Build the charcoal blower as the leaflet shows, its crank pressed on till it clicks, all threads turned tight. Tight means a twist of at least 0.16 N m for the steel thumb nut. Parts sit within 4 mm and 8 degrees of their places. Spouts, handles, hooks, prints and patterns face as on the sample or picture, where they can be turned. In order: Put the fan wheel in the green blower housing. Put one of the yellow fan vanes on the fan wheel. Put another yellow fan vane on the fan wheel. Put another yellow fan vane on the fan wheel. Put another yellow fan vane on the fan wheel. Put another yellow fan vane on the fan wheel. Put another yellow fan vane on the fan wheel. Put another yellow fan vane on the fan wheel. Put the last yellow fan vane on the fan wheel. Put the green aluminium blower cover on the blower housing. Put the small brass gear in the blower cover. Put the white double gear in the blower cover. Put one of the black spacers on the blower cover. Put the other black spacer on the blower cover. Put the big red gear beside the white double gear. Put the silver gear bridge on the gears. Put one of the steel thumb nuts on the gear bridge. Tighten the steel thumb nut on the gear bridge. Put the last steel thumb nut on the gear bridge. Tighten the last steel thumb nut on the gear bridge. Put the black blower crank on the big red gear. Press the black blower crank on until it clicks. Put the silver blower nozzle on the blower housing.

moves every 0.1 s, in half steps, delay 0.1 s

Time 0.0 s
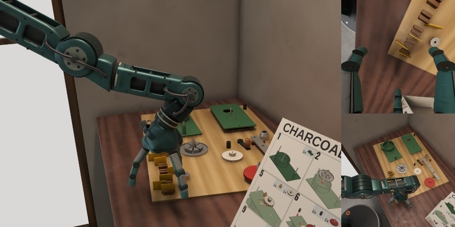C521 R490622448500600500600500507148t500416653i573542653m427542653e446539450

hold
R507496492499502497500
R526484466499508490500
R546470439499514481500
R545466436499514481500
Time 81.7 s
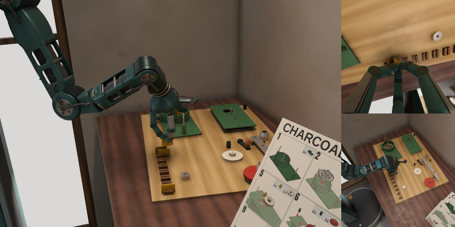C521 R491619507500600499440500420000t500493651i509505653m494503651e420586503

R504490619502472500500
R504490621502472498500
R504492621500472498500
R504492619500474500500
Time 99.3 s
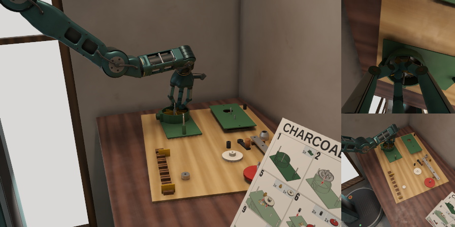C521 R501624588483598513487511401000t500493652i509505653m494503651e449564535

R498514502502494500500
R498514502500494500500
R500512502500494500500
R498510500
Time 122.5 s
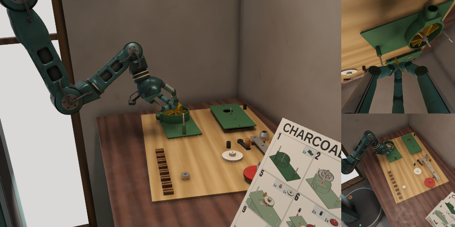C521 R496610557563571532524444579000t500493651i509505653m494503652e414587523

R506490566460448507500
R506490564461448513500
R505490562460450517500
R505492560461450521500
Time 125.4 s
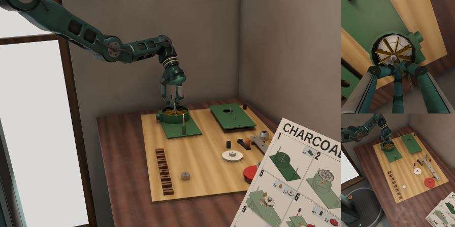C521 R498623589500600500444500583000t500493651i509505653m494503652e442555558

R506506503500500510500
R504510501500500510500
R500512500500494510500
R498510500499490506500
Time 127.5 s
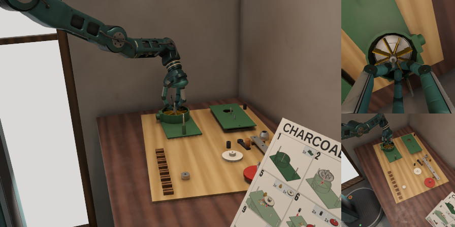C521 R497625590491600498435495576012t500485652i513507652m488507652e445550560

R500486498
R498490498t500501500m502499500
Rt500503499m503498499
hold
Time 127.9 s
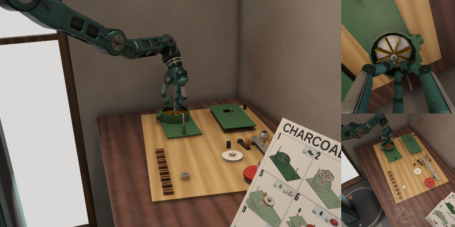C521 R498623589491600498436495576017t500482653i513507652m484509654e445551559

Rm502499499
Rt500503500i498499500m503498499
R498498502501506496500t500505500i496498500m505497500
R495498503502514490500
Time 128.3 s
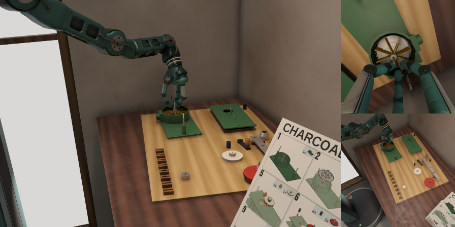C521 R498623589491600498436495577011t500486652i512507652m488507652e445551559

R494498501501518486500t500505500i496498500m504498500
R496500499500518488500t500505500i496498500m505497500
R498504500501512492500t500505500i496498500m505497500
R500510500t500504500i496497500
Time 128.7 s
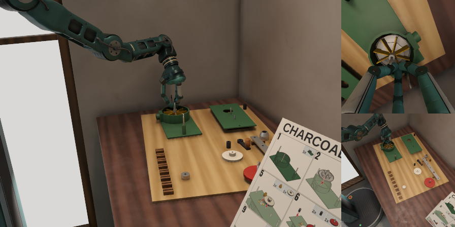C521 R497622590500600500445500584001t500492653i508505653m493504653e442555558

R502512500t500504498i495497498m505497497
R504512501t500506497i494496496m507496495
R504514501t500508496i491495495m510494494
R504514501
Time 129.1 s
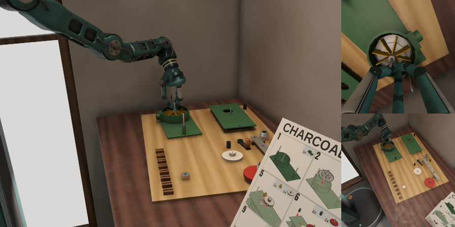C521 R498625590500600500446500584000t500493653i506503652m493504653e442554559

R502512500t500508496i492495495m511493494
R500514500t500509496i490494495m513493493
Rt500510495i489494494m513492492
Rt500512494i488493493m514492491
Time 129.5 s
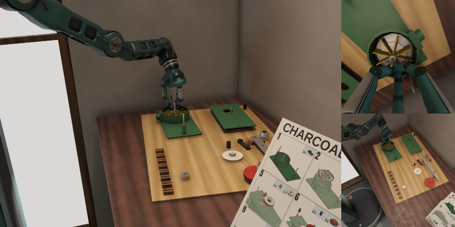C521 R498625590501600500446500584000t500493653i506503652m494504653e443553559

R498504498i487493492m515491490
R498494498t500513493i486492491m516491489
R500486500t500514492i485491490m517490488
R500478500t500515492i484491490m518489488
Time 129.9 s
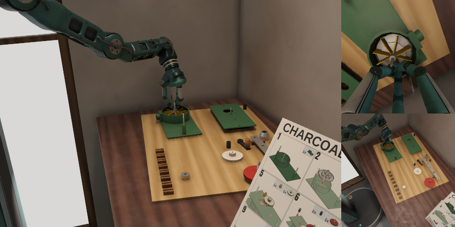C521 R498624590500600500446500584000t500493653i506503652m494504653e442554559

R498482500t500515492i483490489m519489487
Rt500516491i482490488m520488486
Rt500517490i481489487m521488485
Rt500518490i480488486m522487484
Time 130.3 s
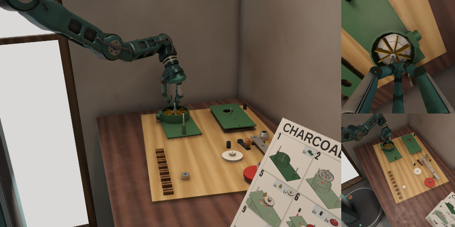C521 R498621590500600500446500584000t500493653i506503652m494503653e442555558

Rt500518489i480488485
Rt500515491i483490488m519489486
R500496498t500508495i491495494m511494493
R500490498t500504498i497498498m505497497
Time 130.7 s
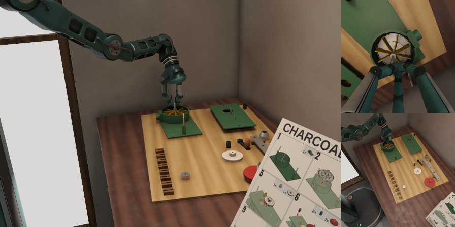C521 R498621590500600500446500584000t500493653i506503652m494504653e442555558

R500482500t500504498
R500472500500502500500t500504498
R500464498503506496500
R499462494508510491500
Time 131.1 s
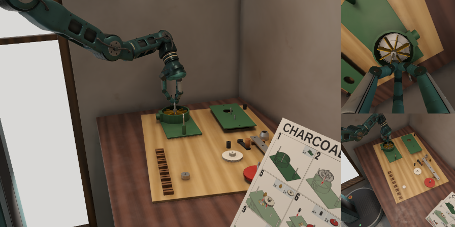C521 R498616590501600501448500585000t500492653i507504652m493504654e441556558

R496468487513518486500
R495476481517526483500
R494486479524534478500
R494496477531540475500
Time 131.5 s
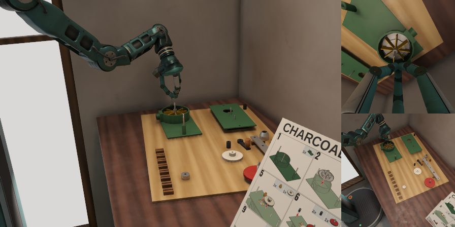C521 R498610587515598512463494593000t500492653i507504652m493504654e436566551

R495504473535544474500
R495508471537548474500
R496510469539548479500
R494510468540548483500t500504497
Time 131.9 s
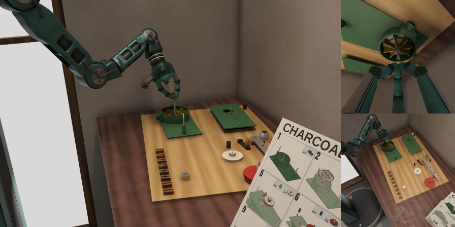C521 R497611582536589527489476596000t500492653i507504652m493504654e429575543

R496510469541550489500
R496512469542552496500i497498498
R496512467542552502500t500504498
R496512465542552506500
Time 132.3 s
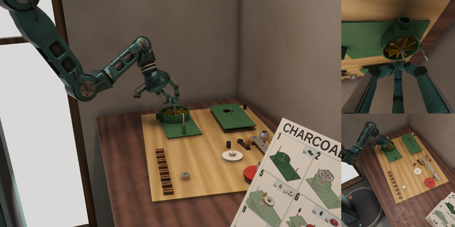C521 R496614575555576535524445580000t500492653i507504652m493504654e420583530

R496510465541550510500
R496510465541550512500
R496510465540550516500
R496510465539550518500
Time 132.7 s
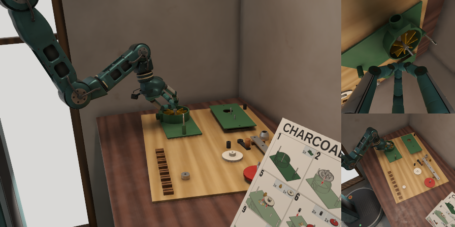C521 R496616567562570535553429547000t500492653i507504652m493504654e416586523

R496510465537550521500
R496510465536552523500
R498508465534552525500
R498510465534552527500
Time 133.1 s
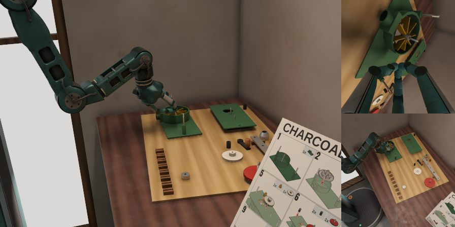C521 R495617560563571530574433504000t500492653i507504652m493504654e415587519

R498510467531550528500
R498510467529552530500
R498508467527552529500
R498508467527554529500
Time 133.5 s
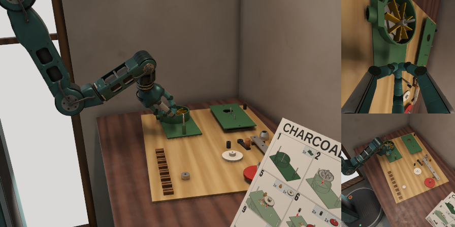C521 R494620553557578524580453462000t500492653i507504652m493504654e415587515

R498508467525554529500
R498508467523554529500
R498508467523556527500
R498510467522558526500
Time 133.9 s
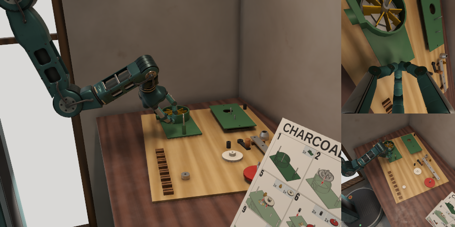C521 R494621546549585518567476430000t500492653i507504652m493504654e415588513

R498510467520560524500
R498508467518560524500
R498508467518560524500
R498508467516560521500
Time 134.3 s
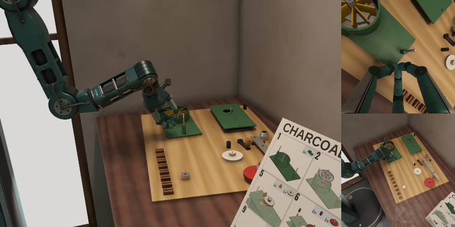C521 R493623539540591511533497406000t500492653i507504652m493504654e413588511

R498510467514562521500
R498510469514562521500
R498508469513562519500
R498508467511562518500
